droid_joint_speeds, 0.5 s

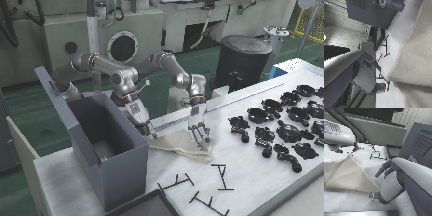R joints -40 57 48 -30 48 59, 650 165 68, 1 41 -91, 100 -5 -1, 25, tips 17 18 137, 25 84 138, 5 36 99, -11 31 88. L joints -1 43 47 -8 34 -61, 767 353 77, 51 37 -78, -70 70 -13, 19, tips 17 -22 137, 25 -80 138, 6 -36 98, -11 -31 88. Camera 1432 -78 764, -77 28 -57, 29 95 8

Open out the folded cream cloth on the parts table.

[0.00, 0.02, -0.04, 0.01, 0.02, -0.02, 0.76, 0.000, 0.000, 0.000, 0.000, 0.000, 0.000, 0.000, 0.000, 0.000, 0.000, 0.000, 0.000, 0.01, 0.03, -0.06, 0.03, 0.02, -0.16, 0.81, 0.000, 0.000, 0.000, 0.000, 0.000, 0.000, 0.000, 0.000, 0.000, 0.000, 0.000, 0.000]
